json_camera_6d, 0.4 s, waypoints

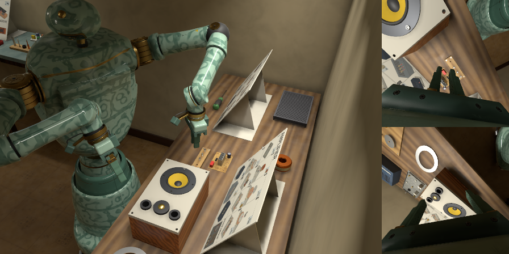R -226 137 993, 35 85 39, -45 -22 87, 96. L 16 59 1222, -1 79 61, -32 -58 75, 18. Base. Camera 963, 0 -78 -62
{"right": {"position": [-0.226, 0.137, 0.993], "rotation": [-0.820, 0.485, -0.305, -0.450, -0.216, 0.867], "gripper": 0.096}, "left": {"position": [0.016, 0.059, 1.222], "rotation": [-0.947, 0.190, -0.259, -0.321, -0.576, 0.751], "gripper": 0.018}, "base": [0.000, 0.000, 0.000]}

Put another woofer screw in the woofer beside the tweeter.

{"right": {"position": [-0.225, 0.137, 0.993], "rotation": [-0.820, 0.484, -0.306, -0.450, -0.216, 0.867], "gripper": 0.096}, "left": {"position": [0.036, 0.078, 1.304], "rotation": [-0.501, 0.529, -0.685, -0.865, -0.308, 0.395], "gripper": 0.018}, "base": [0.000, 0.000, 0.000]}
